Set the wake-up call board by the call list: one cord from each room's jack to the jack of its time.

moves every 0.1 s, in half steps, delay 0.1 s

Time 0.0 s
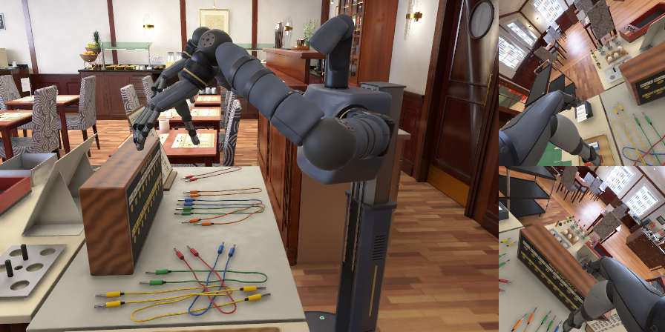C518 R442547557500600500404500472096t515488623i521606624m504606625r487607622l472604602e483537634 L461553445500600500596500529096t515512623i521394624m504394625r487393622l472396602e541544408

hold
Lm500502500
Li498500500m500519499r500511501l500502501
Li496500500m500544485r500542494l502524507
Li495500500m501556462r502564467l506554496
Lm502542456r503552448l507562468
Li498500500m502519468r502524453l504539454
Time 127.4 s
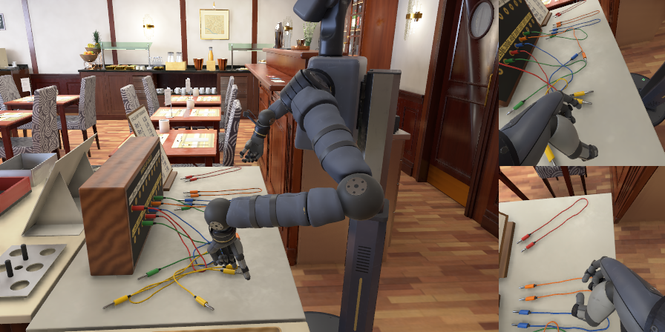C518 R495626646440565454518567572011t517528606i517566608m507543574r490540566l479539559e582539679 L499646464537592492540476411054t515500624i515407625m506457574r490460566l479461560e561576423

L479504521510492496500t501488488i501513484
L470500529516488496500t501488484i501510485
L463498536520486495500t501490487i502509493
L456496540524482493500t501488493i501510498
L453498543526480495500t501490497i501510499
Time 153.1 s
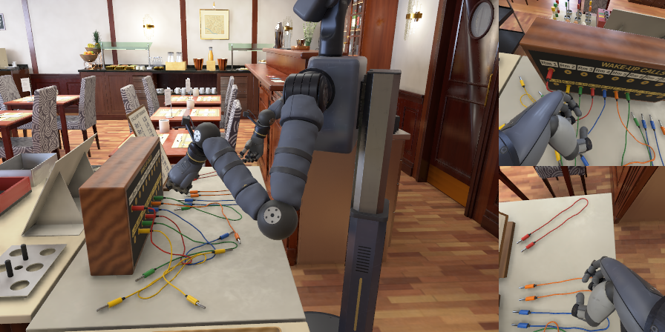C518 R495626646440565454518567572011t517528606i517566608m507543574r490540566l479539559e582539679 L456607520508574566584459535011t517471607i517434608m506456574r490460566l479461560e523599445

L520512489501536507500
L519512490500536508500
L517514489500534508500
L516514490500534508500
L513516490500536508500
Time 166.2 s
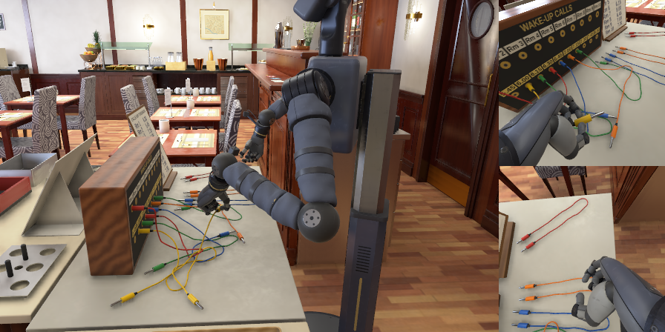C518 R495626646440565454518567572011t517528606i517566608m507543574r490540566l479539559e582539679 L482629519534589531591478464000t517463606i518441608m506455563r490458556l478458551e544599441

L479488510497466489500
L480488508497466489500
L479488507497466489500
L477488508499468487500
L479488510499468487500
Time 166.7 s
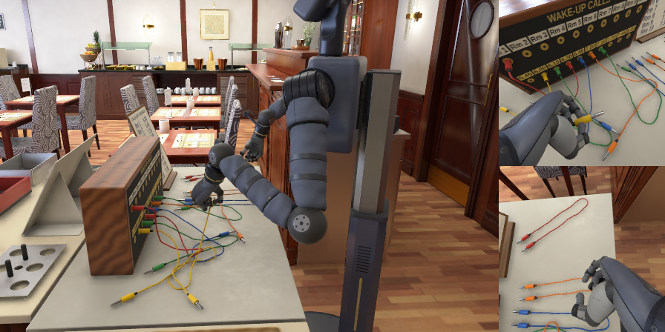C518 R495626646440565454518567572011t517528606i517566608m507543574r490540566l479539559e582539679 L476626521532587538594468493000t517463606i518441608m506455563r490458556l478458551e540606451

L479488510500466489500
L479488510502466487500
L479488510502466487500
L479488510503466489500
L479488510503468489500
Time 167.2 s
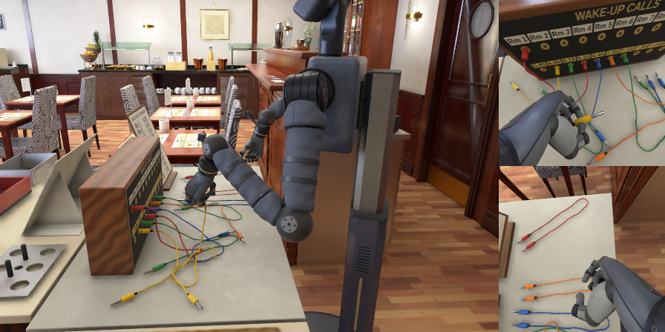C518 R495626646440565454518567572011t517528606i517566608m507543574r490540566l479539559e582539679 L470622524529582549587456523000t517463606i518441608m506455563r490458556l478458551e533611463

L479488510503468489500
L479488510506466489500
L479486510507466490500
L479488510506466492500e480504528
L479488510506466492500e474500514
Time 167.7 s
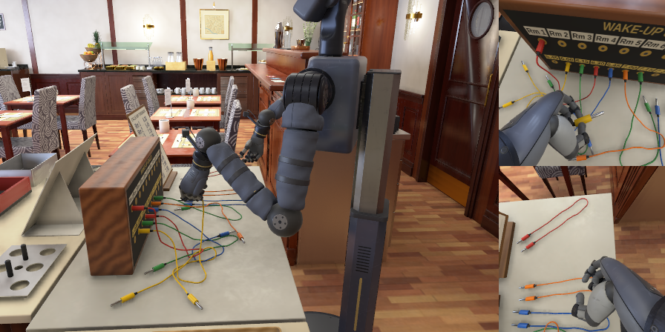C518 R495626646440565454518567572011t517528606i517566608m507543574r490540566l479539559e582539679 L463618528518576562568445548000t517463606i518441608m506455563r490458556l478458551e528614475

L479488510507466490500e473496507
L479488510509466492500e476496507
L479488510510466493500e476496504
L479488510510466493500e477496505
L479488510510468493500e480496505
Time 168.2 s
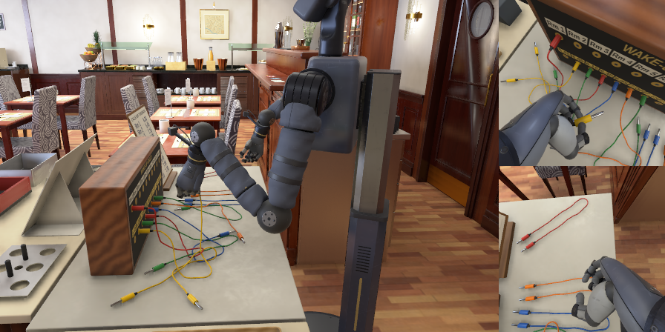C518 R495626646440565454518567572011t517528606i517566608m507543574r490540566l479539559e582539679 L456615531502570571545436563000t517463606i518441608m506455563r490458556l478458551e522613478

L479490510511468494500e483496505
L477492508511466494500e488500514
L474496508511466494500e489498508
L472500508511466497500e491498506
L472506505511466497500e494498503
